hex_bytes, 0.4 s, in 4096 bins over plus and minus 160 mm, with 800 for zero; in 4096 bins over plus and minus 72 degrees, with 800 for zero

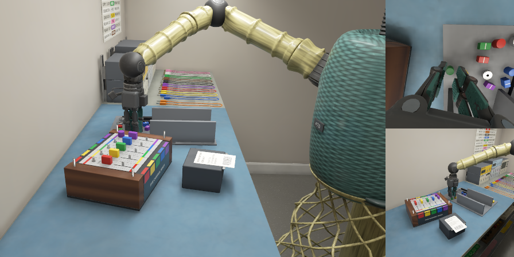R -193 456 1088, 0 100 0, 21 0 98, 24. Base. Camera 511, 2 38 93, 100 -4 0

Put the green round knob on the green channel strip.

80380A87D800800800C82800800800
